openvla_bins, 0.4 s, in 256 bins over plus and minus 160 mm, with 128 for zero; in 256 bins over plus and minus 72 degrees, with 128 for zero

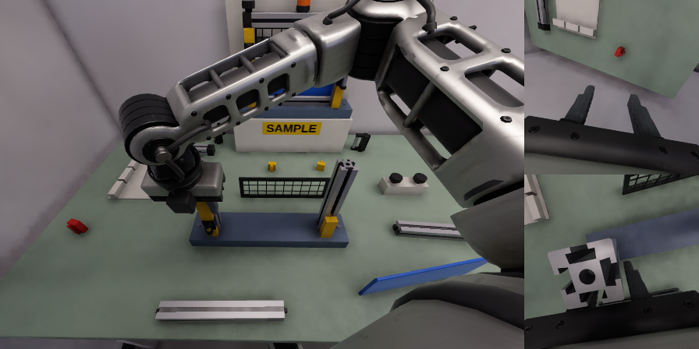R -119 65 398, 0 54 84, 100 0 0, 37. L -484 24 309, -16 39 91, -4 92 -40, 52. Base. Head -22 45. Camera 480, 0 -71 -71

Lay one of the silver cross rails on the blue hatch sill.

127 121 106 128 129 129 86 154 140 130 125 129 127 120 128 128 128 128 128
